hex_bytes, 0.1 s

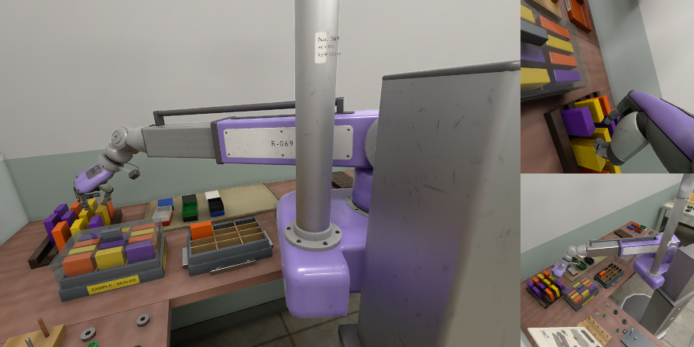R -515 304 671, -30 89 34, -75 0 -66, 14, tips 15 25 122, 15 70 123, 7 37 86, -8 31 78, -18 32 70. Base. Camera 441, -2 33 95, 100 5 0

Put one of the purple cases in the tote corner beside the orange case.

7518BE8678647E58B4DB8800800800800800800800800800800800800800800800800800800
